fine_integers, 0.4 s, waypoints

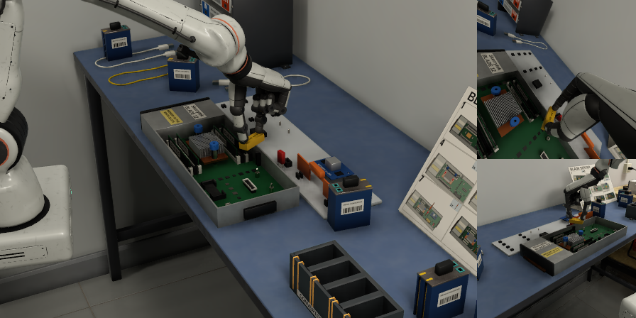R 610 58 983, 0 1 -100, 78 62 1, 25, tips 21 29 178, 22 85 180, 9 64 89, -14 60 79, -31 59 72. Base. Camera 286 -1494 1805, 16 86 -49, 98 -19 -2
61048,5836,98252,-13614,-28255,-150,2453,2105,2885,17767,2214,8507,18031,941,6430,8908,-1421,6037,7949,-3095,5920,7249,0,0,0

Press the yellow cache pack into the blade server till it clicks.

58439,3418,98371,-19970,-24303,-42,929,2304,5538,17205,2658,5732,17054,937,6423,8883,-1463,6039,7958,-3014,5871,7307,-2,-3,-1
